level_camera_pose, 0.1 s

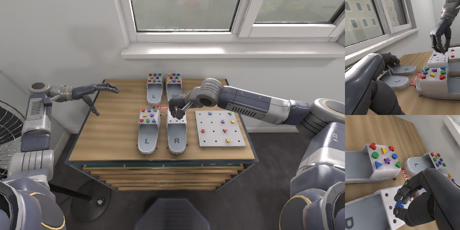R 21 501 387, -1 100 1, -71 -1 70, 9, tips 15 33 125, 24 56 126, 6 59 125, -10 41 62, -21 39 56. L -298 466 433, 65 76 -8, -67 53 -52, 96, tips 15 23 117, 21 -116 118, 4 -117 119, -12 -117 115, -28 -114 95. Base. Head 0 52. Camera 622, 0 79 61, 100 0 0
R505625347499600501429499570009t500500500i500500500m500500500r500500500l500500500 L425617358565576492433553448096t500500500i500500500m500500500r500500500l500500500 B500500500 E500500

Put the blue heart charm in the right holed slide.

R505626347499600501427499568000t500504499i500498499m500499500l500500501 Li500499499
